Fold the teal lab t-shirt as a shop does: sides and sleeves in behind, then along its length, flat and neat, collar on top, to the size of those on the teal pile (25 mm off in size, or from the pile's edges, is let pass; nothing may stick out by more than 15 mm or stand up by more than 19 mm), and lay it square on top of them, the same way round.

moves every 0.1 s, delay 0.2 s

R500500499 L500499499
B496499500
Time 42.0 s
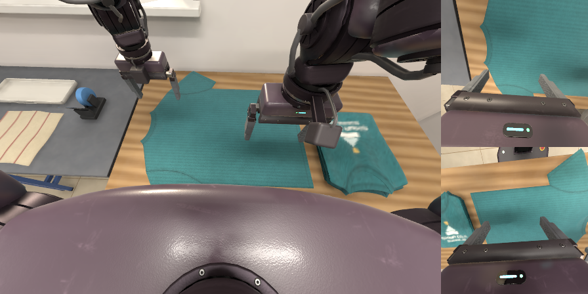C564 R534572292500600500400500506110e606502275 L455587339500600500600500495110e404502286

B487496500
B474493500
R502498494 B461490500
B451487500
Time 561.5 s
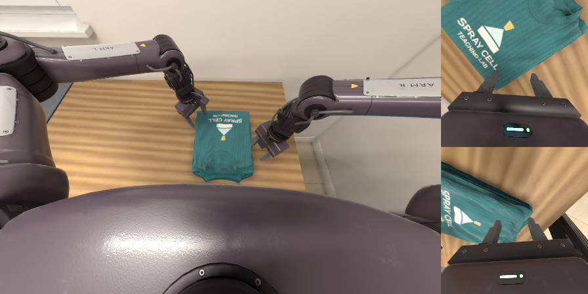C564 R540632310478597499546509412058e617534281 L480633350517598498434510425071e410542308

R511500515497511504495 L482500488496486495495
R512499515497512503500 L482499488496486496495
R512499515497512503495 L482499489496486496495
R511499515497511504500 L482499489496486496495
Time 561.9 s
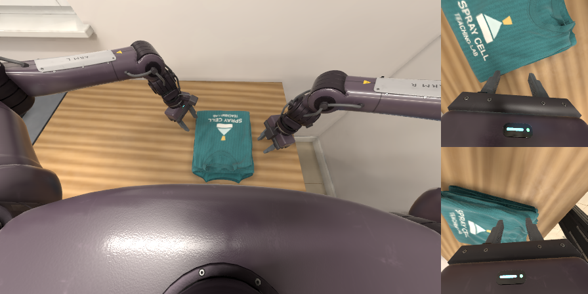C564 R546632318472596499527507404048e621535277 L471633344526597496456508411061e399545301

R510499515498510503495 L482499488496487496495
R509499514498510503500 L484499489496488496495
R508500512498509503495 L485499491497489497495
R507500510498507502500 L487500492497491497495
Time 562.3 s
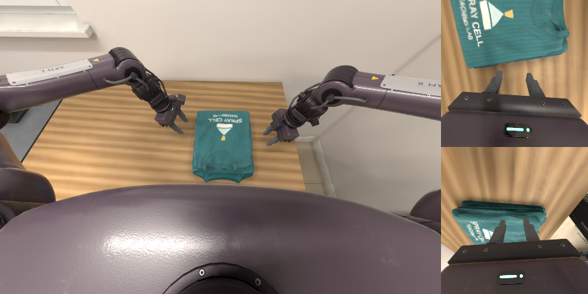C564 R552632325467594500510503401038e623537275 L463632340532595497476504403051e390547292

R507499509499506502497 L490500493498493498495
R504499506499505501500 L493499494499495499495
R503499504499503501500 L495499496499496499495
L497499498499498499495
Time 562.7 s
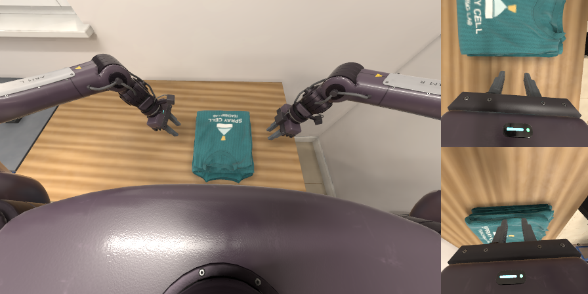C564 R555632330463593501498501400030e624538274 L458633337537593497491501400041e384548285

L499499499500499500495
R500500499 L500499499500500500496
hold
hold
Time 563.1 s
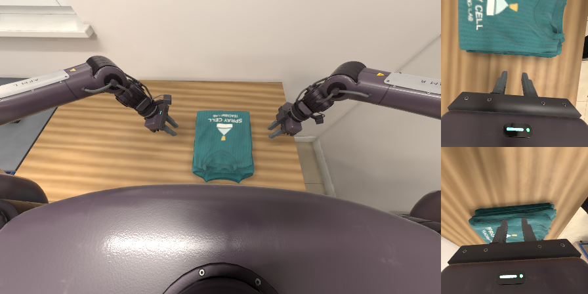C564 R556632331462593501495500400030e623538274 L456632336537593498495500400031e383548283

hold
hold
L501500499
hold
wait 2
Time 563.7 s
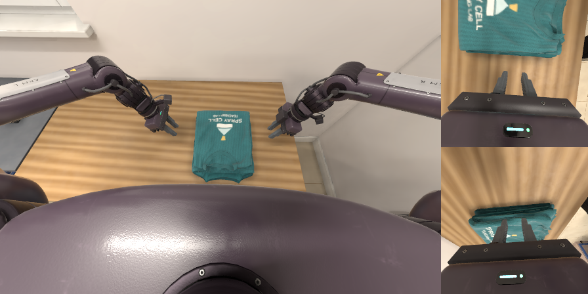C564 R556632331462593501495500400030e623539274 L456633336538593498494500400030e383548283

R498499497500500499500 L503499497500500501500
R494500494500500498497 L506500494500500502497
R490500492500500496500 L510500490501500504500
R487501489500500495500e491494512 L513500487500500505500
R485501487501500494497 L515501485500499506500
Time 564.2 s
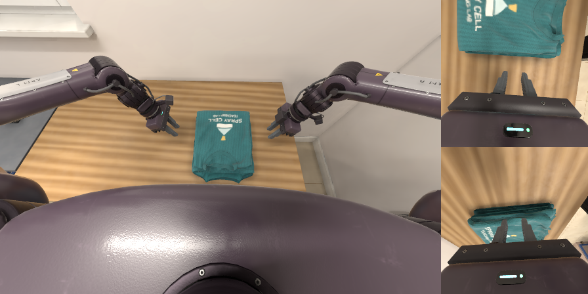C564 R554632330464593501495500400030e623538275 L458633335536593498495500400030e384548284

R483502486500500493500 L516502484500499507495
R483503486500499493497 L516503484500500507500
R484504486500499493500 L515503484501500507497
R485504487500500492497 L515504484501499507500
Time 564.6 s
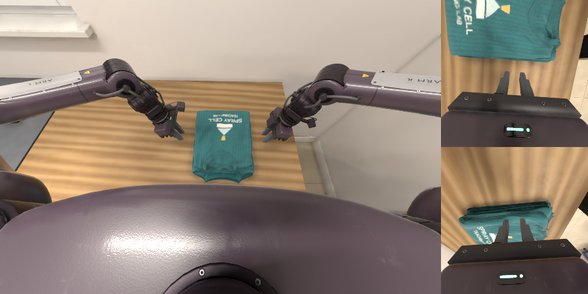C564 R548633326472596501495500400024e619536280 L464633329528596498496500400022e387548288

R486505487500500492500 L514505484500499507497
R486506487500499493497 L513505485500500507500e521499521
R487506487499499493500 L513505486500500507497e522497521
R488506488500500493497 L512506486500499508500
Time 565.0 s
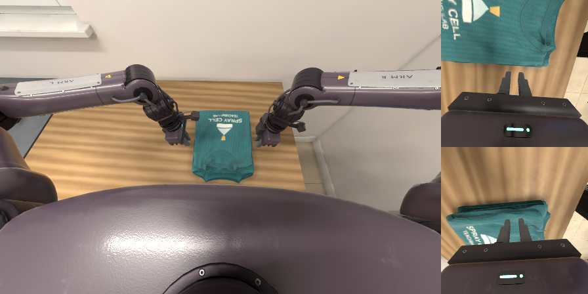C564 R541635320484599501496501400018e612535288 L470635322517599499497500400016e393548295

R489506489500500493495 L510506486500499508497e525498520
R490507490500500493500 L510506487500500507500e525492519
R491509490500500494500 L509508487500500505500e526490516
R490512489 L509511487500500503500
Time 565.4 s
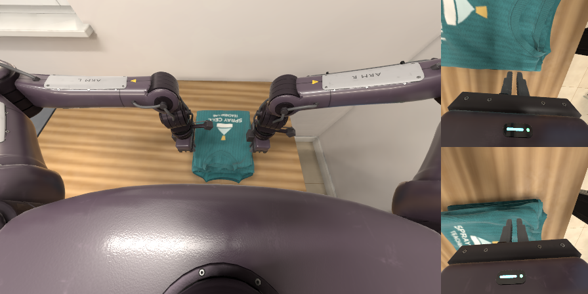C564 R536638315495600500497500400010e602535296 L476638316505600500497500400009e403547304

R490514489 L510514486
R492517491 L509517488
R494518494e490509506 L506518491
R497517496 L503517495
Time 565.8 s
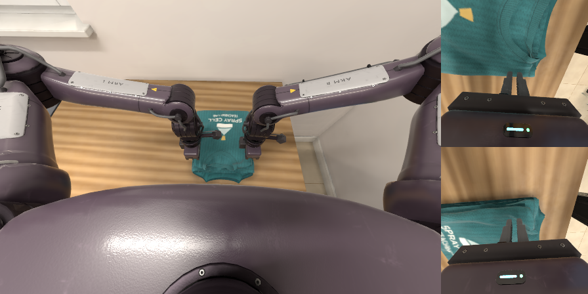C564 R531643311500600500497500400010e595538302 L480643311500600500497500400009e412546309

R500514498 L501515498
R500510499 L500511499
R500507499 L500507499
R500504499 L500504499
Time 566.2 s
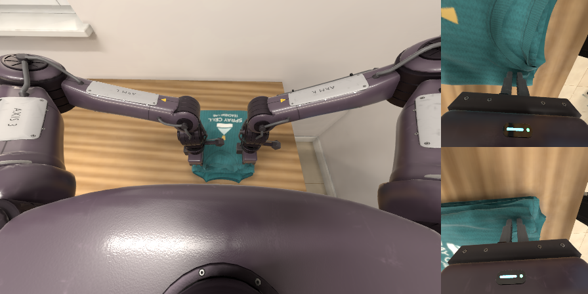C564 R530651310500600500497500400010e592541304 L481650309500600500497500400009e414551310

hold
hold
hold
hold
R500499498 L499499498
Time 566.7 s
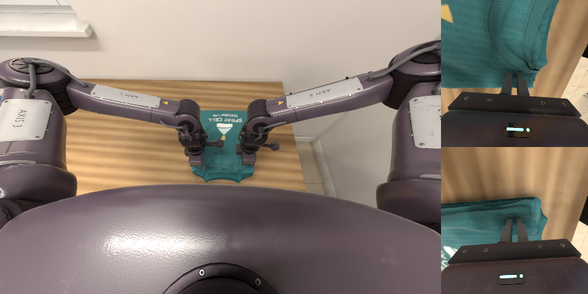C564 R530653310500600500497500400010e591543304 L481653309500600500497500400009e415553310

R501499496 L499499497
R501500495 L499500496
R501500494500499499500 L499500496
R501499493 L499500496501500501500
R501499493 L499500495
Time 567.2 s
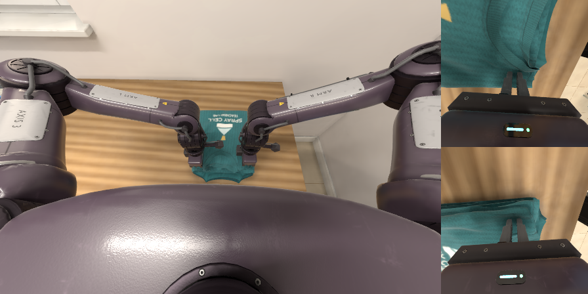C564 R530653308500600500497500400010e592543304 L481653308500600500497500400009e414553310

R501500494 L499499495
R501500494 L499499496
R501499495 L499500496
R501499496499500500500
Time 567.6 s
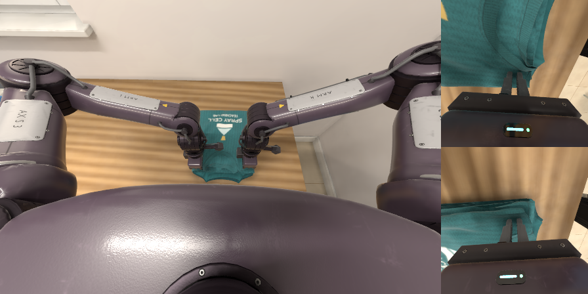C564 R530653306501600500498500400010e592543304 L480653306500600501497501400009e414553310

R501500497 L500499498
hold
hold
hold
